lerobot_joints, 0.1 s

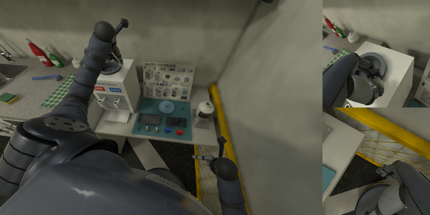R joints -14 14 -27 129 -2 -96 104, 326 -105 121, 6 58 -81, 36 -77 -53, 96, tips 15 -12 123, 21 106 124, 4 106 125, -13 107 122, -28 104 102. L joints 31 52 2 108 21 -112 78, 515 514 419, 29 -7 -95, -22 -97 0, 11, tips 15 -34 124, 24 -60 126, 5 -60 125, -10 -42 56, -22 -42 51. Torso joints 782. Base. Head 28 54. Camera 115 34 763, 52 28 -81, 47 -88 0
{"right_j1.pos": -14.4, "right_j2.pos": 13.9, "right_j3.pos": -26.7, "right_j4.pos": 128.8, "right_j5.pos": -1.9, "right_j6.pos": -96.3, "right_j7.pos": 104.3, "right_grip.pos": 100, "right_thumb_x.pos": 15.0, "right_thumb_y.pos": -12.0, "right_thumb_z.pos": 123.1, "right_index_x.pos": 21.1, "right_index_y.pos": 105.6, "right_index_z.pos": 124.2, "right_middle_x.pos": 4.0, "right_middle_y.pos": 106.3, "right_middle_z.pos": 125.3, "right_ring_x.pos": -12.5, "right_ring_y.pos": 106.7, "right_ring_z.pos": 121.6, "right_little_x.pos": -28.1, "right_little_y.pos": 104.4, "right_little_z.pos": 102.2, "left_j1.pos": 30.9, "left_j2.pos": 52.2, "left_j3.pos": 1.7, "left_j4.pos": 108.4, "left_j5.pos": 21.4, "left_j6.pos": -112.1, "left_j7.pos": 77.7, "left_grip.pos": 11, "left_thumb_x.pos": 15.0, "left_thumb_y.pos": -34.3, "left_thumb_z.pos": 123.9, "left_index_x.pos": 23.9, "left_index_y.pos": -59.8, "left_index_z.pos": 125.6, "left_middle_x.pos": 5.3, "left_middle_y.pos": -60.5, "left_middle_z.pos": 125.3, "left_ring_x.pos": -9.7, "left_ring_y.pos": -42.1, "left_ring_z.pos": 56.0, "left_little_x.pos": -22.0, "left_little_y.pos": -41.8, "left_little_z.pos": 50.8, "t1.pos": 781.7, "forward.pos": 0.0, "left.pos": 0.0, "turn_left.pos": 0.0, "pan.pos": 28.0, "tilt.pos": 54.1}

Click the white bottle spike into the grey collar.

{"right_j1.pos": -14.4, "right_j2.pos": 13.8, "right_j3.pos": -26.7, "right_j4.pos": 128.7, "right_j5.pos": -1.9, "right_j6.pos": -96.3, "right_j7.pos": 104.3, "right_grip.pos": 100, "right_thumb_x.pos": 14.9, "right_thumb_y.pos": -12.0, "right_thumb_z.pos": 123.1, "right_index_x.pos": 21.1, "right_index_y.pos": 105.6, "right_index_z.pos": 124.3, "right_middle_x.pos": 3.9, "right_middle_y.pos": 106.3, "right_middle_z.pos": 125.3, "right_ring_x.pos": -12.6, "right_ring_y.pos": 106.7, "right_ring_z.pos": 121.6, "right_little_x.pos": -28.1, "right_little_y.pos": 104.3, "right_little_z.pos": 102.2, "left_j1.pos": 28.6, "left_j2.pos": 55.4, "left_j3.pos": 6.6, "left_j4.pos": 102.0, "left_j5.pos": 23.0, "left_j6.pos": -106.5, "left_j7.pos": 73.0, "left_grip.pos": 0, "left_thumb_x.pos": 18.3, "left_thumb_y.pos": -61.0, "left_thumb_z.pos": 112.1, "left_index_x.pos": 21.2, "left_index_y.pos": -45.7, "left_index_z.pos": 120.2, "left_middle_x.pos": 5.1, "left_middle_y.pos": -46.2, "left_middle_z.pos": 118.3, "left_ring_x.pos": -9.8, "left_ring_y.pos": -41.9, "left_ring_z.pos": 56.0, "left_little_x.pos": -21.4, "left_little_y.pos": -41.0, "left_little_z.pos": 51.6, "t1.pos": 781.7, "forward.pos": 0.0, "left.pos": 0.0, "turn_left.pos": 0.0, "pan.pos": 27.9, "tilt.pos": 54.1}
